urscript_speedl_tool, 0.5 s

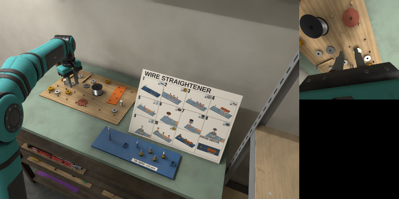R -359 689 867, 1 100 0, -61 0 -80, 30. Camera 763, 4 67 74, 100 -7 0

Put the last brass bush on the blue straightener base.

speedl(in_tool([-0.203, -0.030, 0.029, 0.00, 0.00, 0.00]), a=5)
rq_move(185)
